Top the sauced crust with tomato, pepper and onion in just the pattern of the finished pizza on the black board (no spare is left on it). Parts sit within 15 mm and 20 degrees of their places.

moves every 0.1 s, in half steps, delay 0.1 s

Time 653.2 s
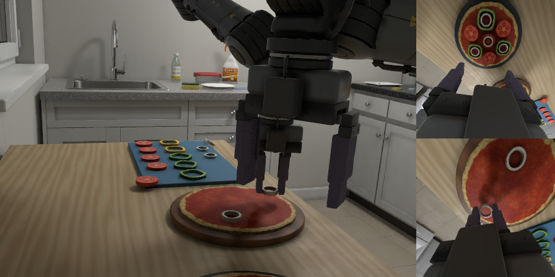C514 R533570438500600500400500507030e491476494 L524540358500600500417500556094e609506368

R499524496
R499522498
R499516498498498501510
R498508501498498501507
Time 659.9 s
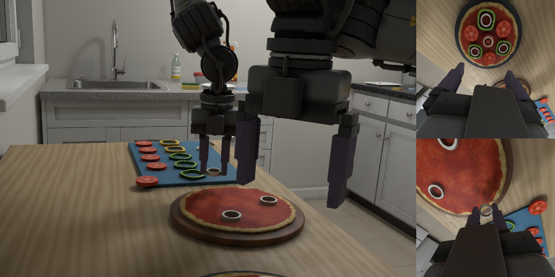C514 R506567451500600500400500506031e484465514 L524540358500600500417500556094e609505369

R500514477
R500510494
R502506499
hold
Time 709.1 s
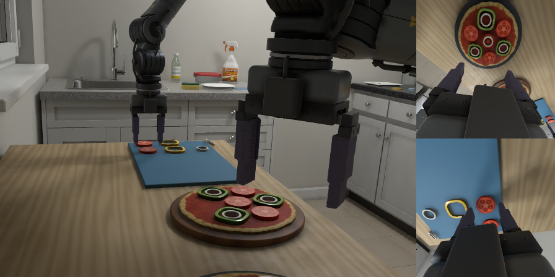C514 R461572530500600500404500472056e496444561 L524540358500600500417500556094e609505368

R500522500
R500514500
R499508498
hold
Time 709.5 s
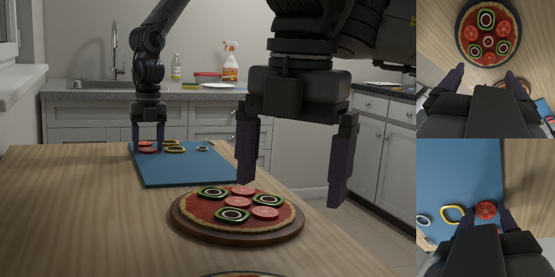C514 R461577530500600500404500472056e495447558 L524540358500600500417500556094e609505368

hold
R501500502500500500493
hold
hold
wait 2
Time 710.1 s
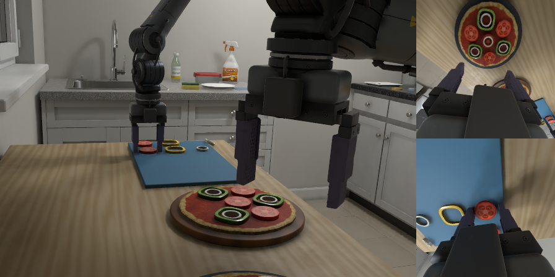C514 R461578530500600500404500472056e495447558 L524540358500600500417500556094e609505368

hold
hold
hold
R499482498
R502462493
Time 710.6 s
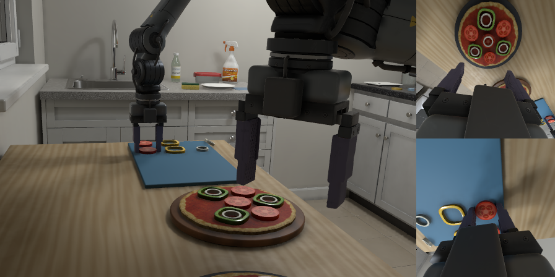C514 R461577530500600500404500472049e495447558 L524540358500600500417500556094e609505368

R511452472
R520454446e494478502
R530468423e484488486
R534484409
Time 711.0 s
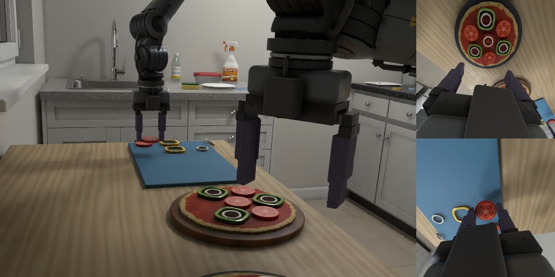C514 R465567522500600500404500472049e496442561 L524540358500600500417500556094e609505369

R540494406
R539498404
R539500404
R539500404e468520440
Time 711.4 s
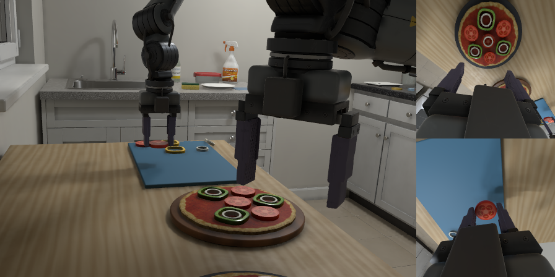C514 R473566501500600500404500472049e491445553 L524540358500600500417500556094e609505368

R537500404e469520434
R538502406e472524431
R540502406
R539500404
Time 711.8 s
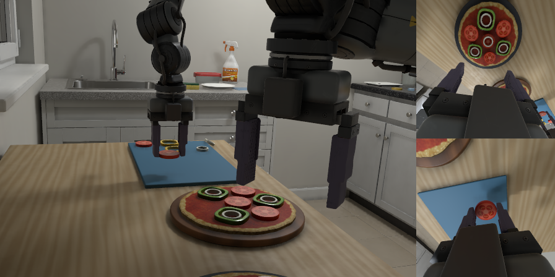C514 R482566479500600500404500472049e484450539 L524540358500600500417500556094e609505369

R537498404
R538500406
R538500406e491522409
R537500404e494518406
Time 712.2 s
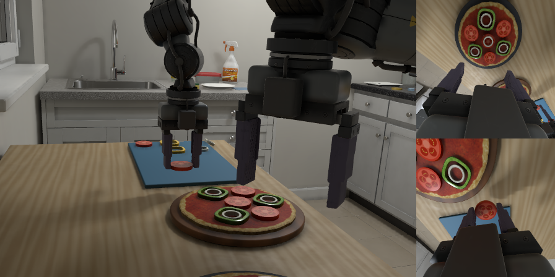C514 R490566458500600500404500472049e481456522 L524540358500600500417500556094e609505368

R537500404500498500500
R538502408
R533506420
R525508435
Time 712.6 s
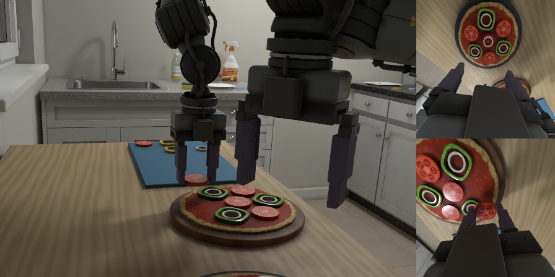C514 R498567437500600500404500471049e481461501 L524540358500600500417500556094e609505368

R517512458
R509514479
R503510495
R500506500
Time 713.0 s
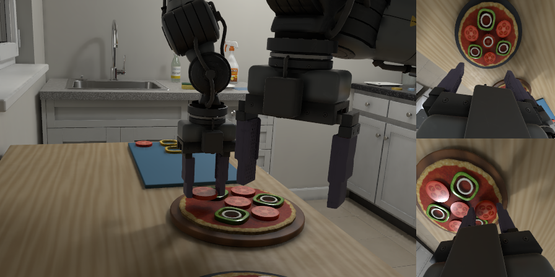C514 R502569429500600501404500471049e484465491 L524540358500600500417500556094e609505368

hold
hold
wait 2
R500512500500502500500
R500522500
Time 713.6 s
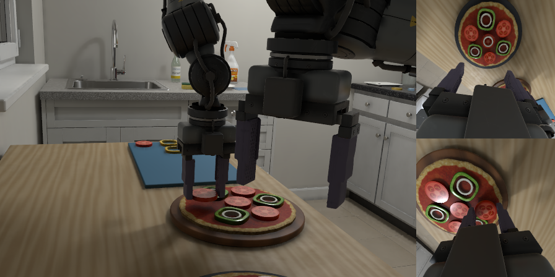C514 R501570429500600500404500471049e484465491 L524540358500600500417500556094e609505368

R502522499
R500516500498500501503
hold
hold
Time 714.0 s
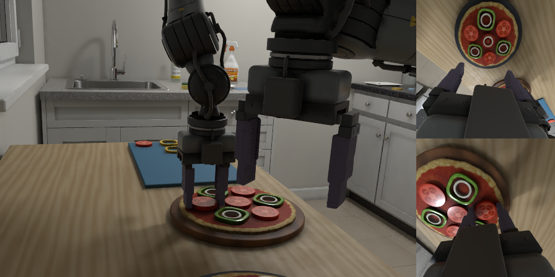C514 R502574429500600500404500472049e485467491 L524540358500600500417500556094e609505368

hold
hold
hold
hold
R500482500e493486498
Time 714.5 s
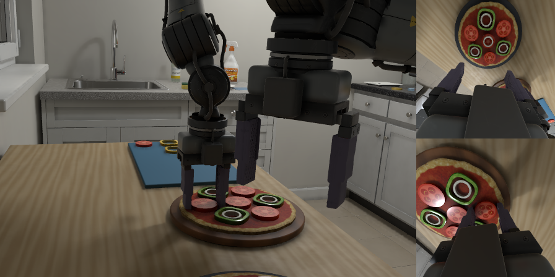C514 R502574429500600500404500472052e485467491 L524540358500600500417500556094e609505368

R500466506
R498464538500502500500
R498472573502504499489
R498482594502506499500
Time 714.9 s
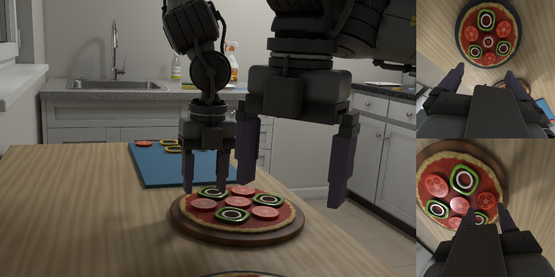C514 R501568435500600500404500473052e483464495 L524540358500600500417500556094e609505369

R497492601500508500500e490482596
R498498602500508500500e497480599
R497500605500506500500e506480600
R499502604500506500500e514480600
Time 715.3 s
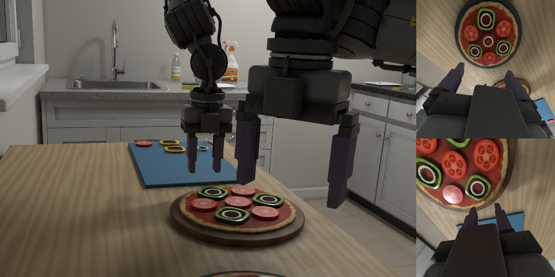C514 R501566457500600500402500479041e481460516 L524540358500600500417500556094e609505369

R499502606500508500500e520478600
R499500604499508498500
R496500603499506498500
R496500603500506500500
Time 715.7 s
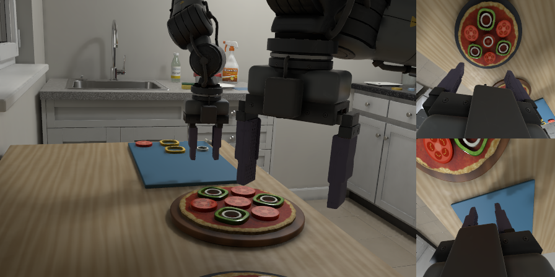C514 R500566481500600500401500484041e485455539 L524540358500600500417500556094e609506368

R499500604502508499500
R499500604500508500500e550464581
R499502604500506500500
R497500605500506500500
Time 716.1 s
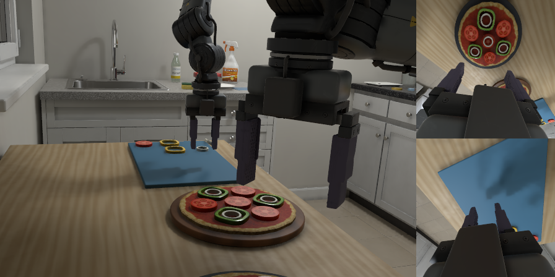C514 R500566504500600500401500490041e496448559 L524540358500600500417500556094e609506368

R496500603500508500500
R499502604500508500500
R497506601500506500500
R498510588500506500500
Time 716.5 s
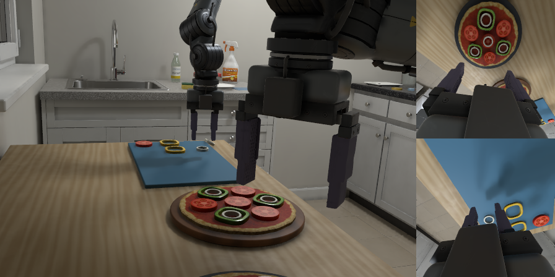C514 R500566527500600500400500495041e510440574 L524540358500600500417500556094e609506368

R499514569500506500500
R500518544
R499518519
R500514506
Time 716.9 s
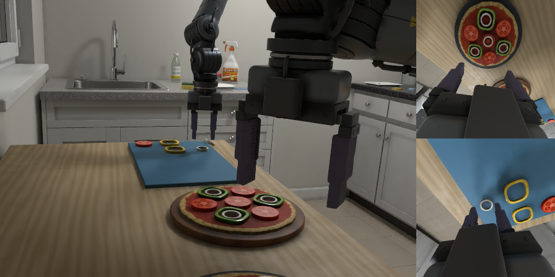C514 R499570540501600500400501498041e518437579 L524540358500600500417500556094e609506368

hold
hold
R499500498
hold
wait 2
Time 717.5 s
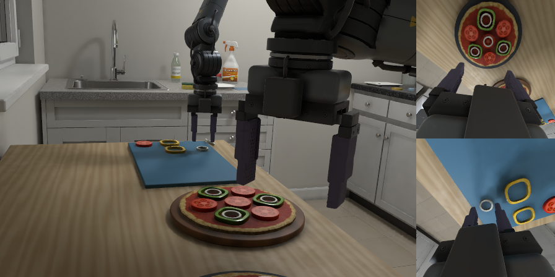C514 R499571541500600500400500498041e517438578 L524540358500600500417500556094e609506368

R498514501
R498526501501500502500
R499528498
R500522500500500500497
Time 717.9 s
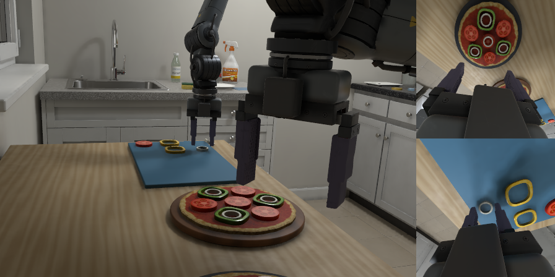C514 R499575541500600500400500498041e516440577 L524540358500600500417500556094e609506368

R498514501500500500496
R501508502
hold
R499500498500500500497
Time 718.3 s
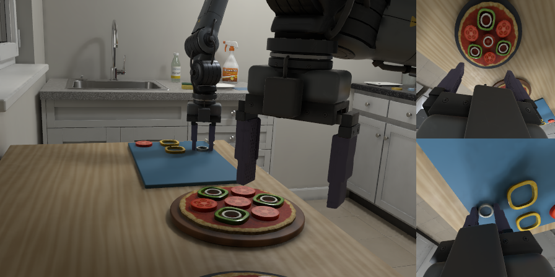C514 R499578541500600500400500498037e514442576 L524540358500600500417500556094e609506368

hold
R500500500500500500497
hold
hold
